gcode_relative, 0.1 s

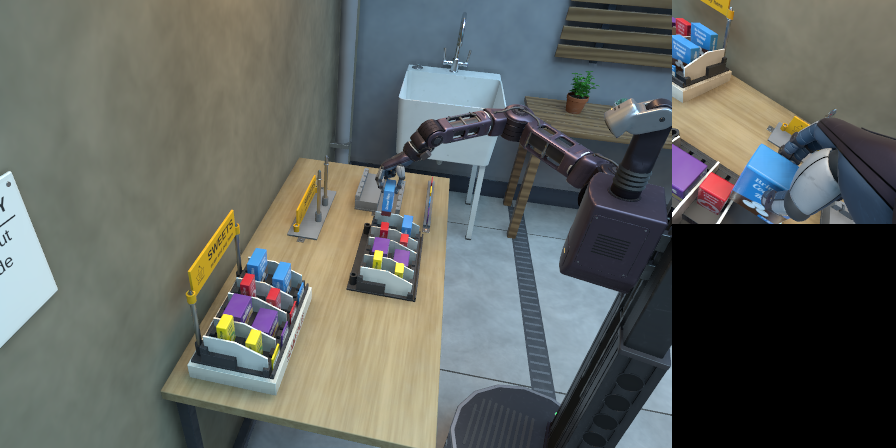R 620 -55 210, -6 23 -97, 97 26 0, 25, tips 13 19 104, 20 56 105, 5 56 105, -8 35 47, -18 35 42. Base. Camera 228 1134 965, 35 -73 -58, -89 -45 4

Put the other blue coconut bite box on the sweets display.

G91 G1 X0.0 Y0.0 Z0.0 A0.0 B0.0 C0.0 S10.1
